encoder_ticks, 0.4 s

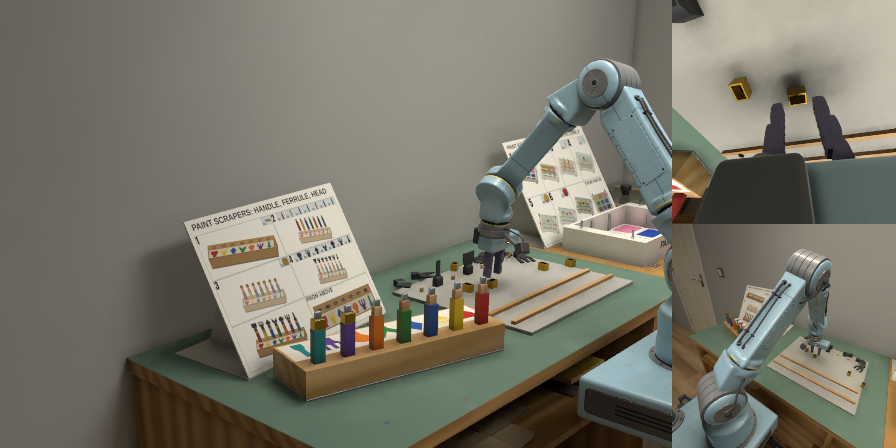R joints 23 38 21 108 -33 37 4, 562 -67 900, 9 0 -100, -2 -100 0, 29. Torso joints 519. Base. Camera -519 1579 1526, 66 -70 -26, -73 -69 0
2307,2480,2283,3282,1677,2474,2090,29,519,0,0,2048

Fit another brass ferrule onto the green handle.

2302,2485,2277,3284,1675,2463,2099,29,519,0,0,2048
